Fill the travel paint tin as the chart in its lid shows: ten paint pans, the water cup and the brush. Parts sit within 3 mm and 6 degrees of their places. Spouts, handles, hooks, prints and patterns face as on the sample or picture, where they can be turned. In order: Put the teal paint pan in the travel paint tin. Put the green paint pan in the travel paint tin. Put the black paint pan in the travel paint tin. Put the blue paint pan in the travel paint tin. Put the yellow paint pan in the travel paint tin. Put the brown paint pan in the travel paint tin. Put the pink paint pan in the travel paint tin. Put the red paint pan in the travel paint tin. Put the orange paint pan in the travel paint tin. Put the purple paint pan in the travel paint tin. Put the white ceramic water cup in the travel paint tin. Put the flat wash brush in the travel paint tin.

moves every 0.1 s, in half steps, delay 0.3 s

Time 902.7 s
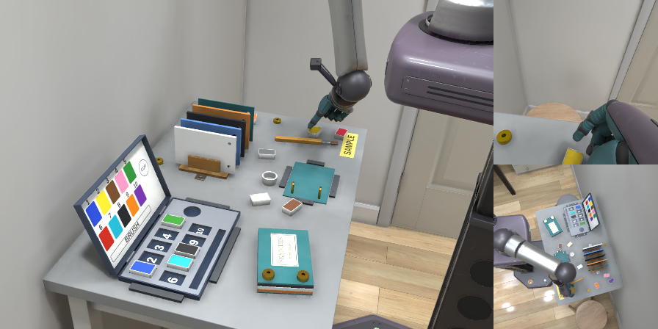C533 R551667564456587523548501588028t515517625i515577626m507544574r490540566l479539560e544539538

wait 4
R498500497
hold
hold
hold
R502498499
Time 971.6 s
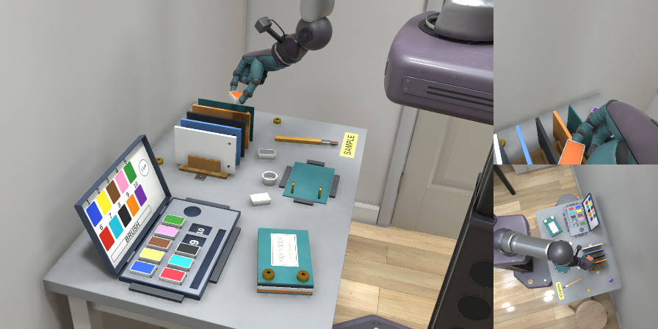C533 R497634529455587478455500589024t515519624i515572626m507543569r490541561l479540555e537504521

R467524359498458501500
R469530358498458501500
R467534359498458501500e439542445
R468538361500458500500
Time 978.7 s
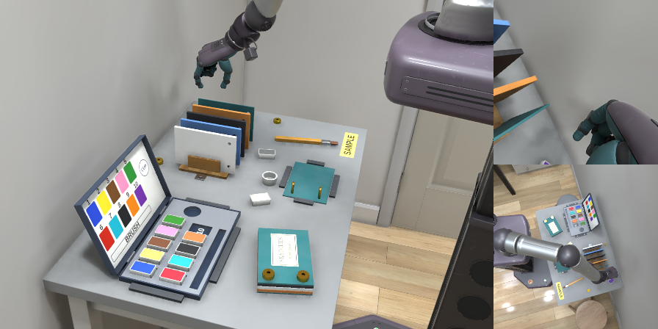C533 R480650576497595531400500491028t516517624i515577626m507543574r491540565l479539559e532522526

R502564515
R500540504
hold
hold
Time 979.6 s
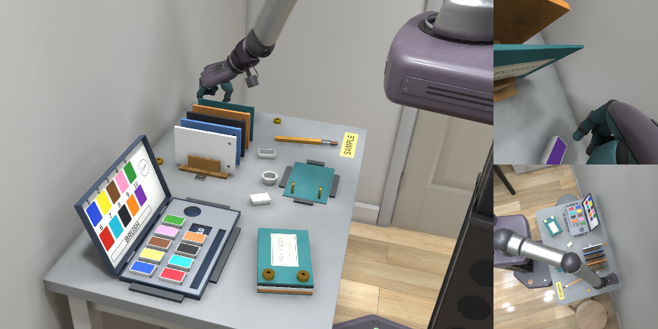C533 R481667586496593538401500488028t516517624i515577626m507543574r491540565l479539559e533544531

hold
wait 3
R499512498t499496500i500503500
R497526499500498500500
R497536499
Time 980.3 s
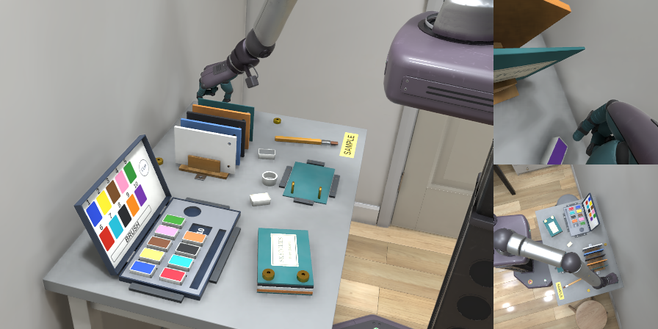C533 R481667585496593537401500488028t516517624i515577626m507543574r491540565l479539559e533544531

R497536499
R500524500
hold
R502502499
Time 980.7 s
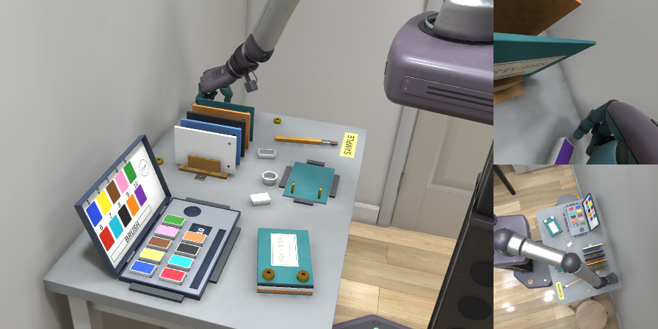C533 R480671585495593537401500487033t515514624i515580626m507543574r491540565l479539559e533548531

hold
hold
Rt500506500i500495500
hold
Ri500495500
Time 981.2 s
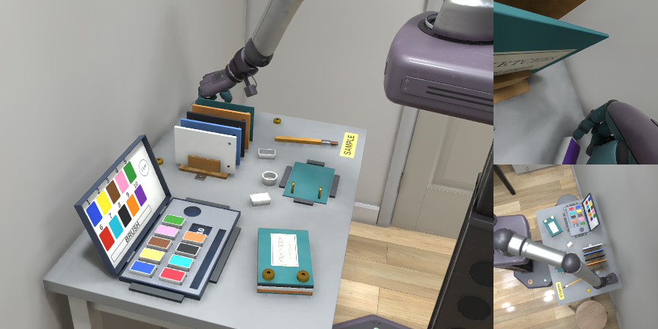C533 R480674586495593537401500487033t515513624i515580626m507543574r491540565l479539559e533551530

Rt500504500i500494500
Rt500504500i500494500
Rt500499500i500498499
Rt501504500i501495499m500500499l500500499
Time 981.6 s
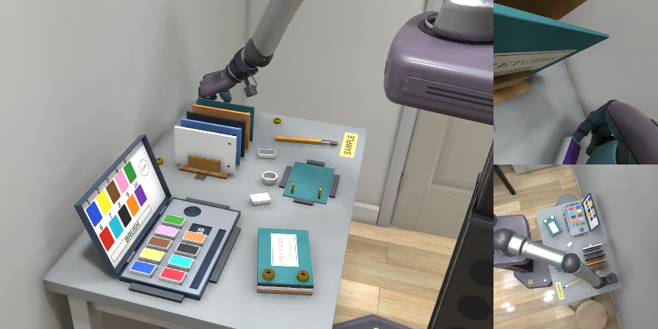C533 R480674586495593537401500487026t515519624i515575626m507543574r491540565l479539559e533551530

Rm500500497r499501498l500500498
R502492499r500500497l500500497
R502478499t500505499m500500497
R501456495m500500497r500500497l500501498
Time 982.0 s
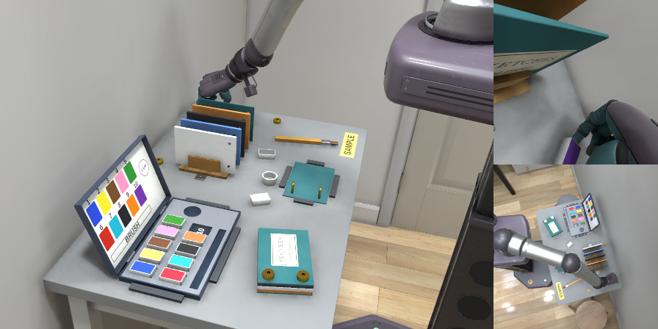C533 R480674586495593537401500487025t515518625i515572625m507543573r491540565l479539559e533551530

R501430490
R501408478500502500500
R501396462500504500500
R502394441500506500500
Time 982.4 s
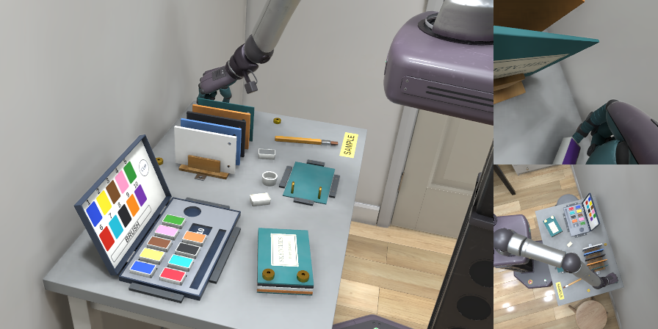C533 R480670585495593537401500487024t515519624i515573626m507543569r490540562l479540556e533549530

R503398419500508500500
R504408397500510500500
R504418381499510498500
R505432371499512498500
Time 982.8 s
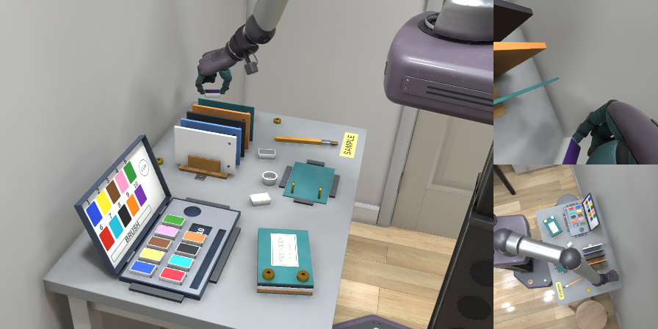C533 R480654580496593538401500490024t515519624i515573626m507543569r490540561l479540556e531532528

R503442365499512498500
R504454362500512500500
R502462359500512500500
R504474358500514500500
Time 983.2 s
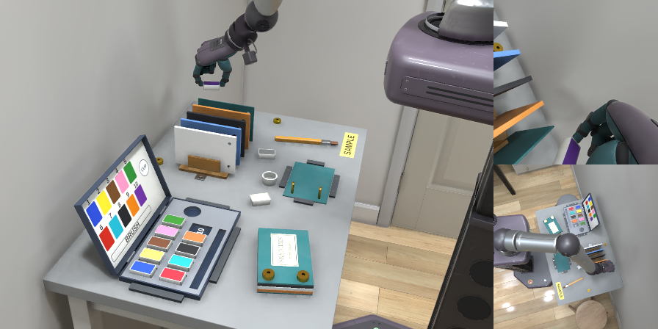C533 R480641561498593538400500495024t515519624i515573626m507543569r490540561l479540556e527514516

R503484356500514500500
R505494355500514500500
R503502356500514500500
R503508356502512499500
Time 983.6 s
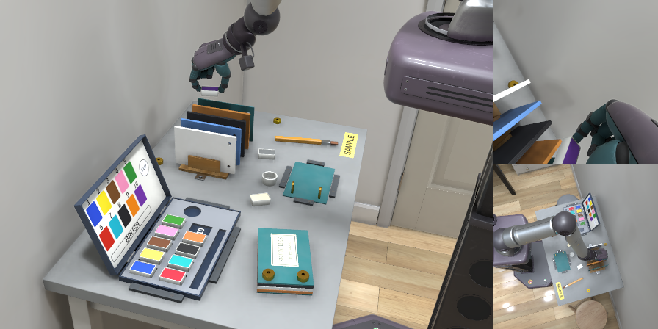C533 R480636538500593537400500502024t515519624i515573626m507543569r490540561l479540556e519504497

R503516356502512499500
R503522356500512500500e485524339
R504528358500512500500
R503532361500514500500
